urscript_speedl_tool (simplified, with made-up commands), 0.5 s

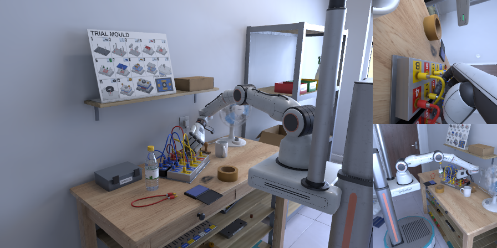R -4 579 1536, -66 73 -15, 23 1 -97, 0, tips 15 57 153, 26 84 156, 9 63 92, -14 60 82, -31 58 74. Base. Camera 641, 0 25 97, 100 0 0

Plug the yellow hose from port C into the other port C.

speedl(in_tool([0.010, 0.002, 0.008, 0.00, 0.00, 0.00]), a=5)
rq_move(255)
set_thumb([0.003, 0.008, -0.007])
set_index([0.003, -0.006, -0.005])
set_middle([0.000, 0.002, -0.002])
set_ring([0.000, 0.002, -0.001])
set_little([0.000, 0.002, -0.003])
set_base([0.000, 0.000, 0.000])
